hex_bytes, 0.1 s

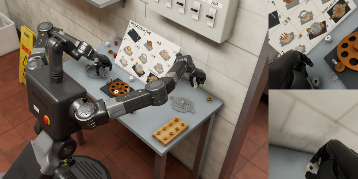R 356 1163 1337, 1 100 0, 94 -1 33, 10, tips 15 27 124, 15 61 125, 7 44 67, -9 40 58, -21 40 53. L -182 1170 1462, 1 100 -1, -83 0 -56, 46, tips 15 -5 125, 15 -88 125, 6 -44 74, -10 -40 66, -21 -39 59. Base. Camera 1245, 0 67 74, 100 0 0

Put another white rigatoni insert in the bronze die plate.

82E77B7C28098047D9FFF8008008008008008008018017EC80080080080080080071E7E57F38018027A284F800800800800800800800800800800800800800800800800800800
